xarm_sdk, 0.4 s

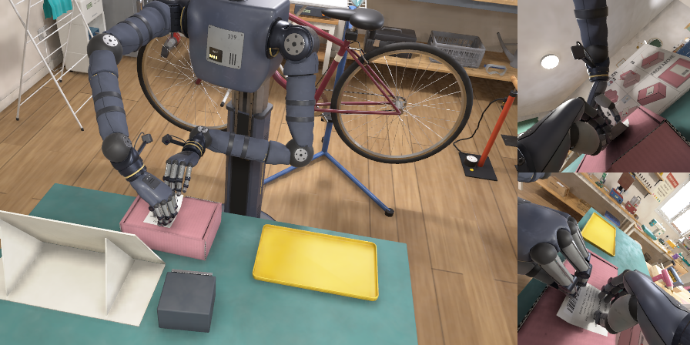R 594 64 92, 1 1 -100, -3 100 1, 21, tips 15 29 124, 21 65 125, 4 65 125, -12 66 122, -27 68 109. L 523 46 112, 74 17 -65, -65 -4 -76, 0, tips 15 -40 124, 21 -51 124, 3 -50 125, -12 -46 120, -27 -49 109. Base. Camera 1345 619 969, -74 -28 -62, -41 91 7
right.set_servo_cartesian([593.9, 64.3, 91.7, 179.5, 0.3, -178.4])
right.set_gripper_position(188)
right.move_thumb(14.6, 28.7, 124.4)
right.move_index(21.3, 64.9, 125.0)
right.move_middle(4.0, 64.9, 125.3)
right.move_ring(-12.4, 65.7, 121.8)
right.move_little(-27.4, 67.6, 109.0)
left.set_servo_cartesian([522.9, 45.5, 111.7, -130.7, 4.9, -81.1])
left.set_gripper_position(0)
left.move_thumb(14.9, -39.7, 123.6)
left.move_index(21.1, -51.2, 124.4)
left.move_middle(3.3, -50.4, 125.0)
left.move_ring(-12.2, -46.3, 120.3)
left.move_little(-27.1, -49.2, 109.3)
base.move(0.0, 0.0, 0.0)

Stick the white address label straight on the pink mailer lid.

right.set_servo_cartesian([592.7, 63.9, 82.3, 179.2, -0.1, -178.2])
right.set_gripper_position(211)
right.move_thumb(16.5, 26.7, 125.2)
right.move_index(21.2, 64.9, 125.0)
right.move_middle(3.9, 65.4, 125.1)
right.move_little(-27.4, 67.7, 109.0)
left.set_servo_cartesian([526.3, 45.6, 116.6, -130.8, 4.9, -81.1])
left.set_gripper_position(41)
left.move_thumb(14.9, -34.4, 123.8)
left.move_index(21.2, -55.7, 124.6)
left.move_middle(3.3, -55.6, 125.2)
left.move_ring(-12.2, -51.6, 120.3)
left.move_little(-27.0, -54.4, 109.3)
base.move(0.1, 0.0, 0.0)
